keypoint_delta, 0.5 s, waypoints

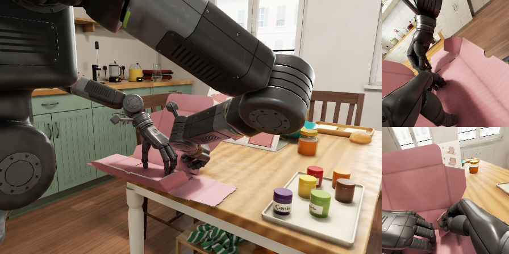R -15 292 835, -42 70 57, 81 0 59, 0, tips 15 69 112, 21 44 121, 5 41 120, -13 51 122, -27 53 110. L -109 336 862, 2 100 0, -85 1 52, 78, tips 15 0 124, 21 -92 125, 4 -94 125, -12 -93 122, -27 -93 108. Base. Camera 353, 0 22 97, 100 -1 0

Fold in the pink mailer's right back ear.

R533450473474500467474500481t504507496i498491495m500500500r500500500l500500500 L496512499511499492482502509t501494501i500500500m500510500r500500500l500499499 B500500500
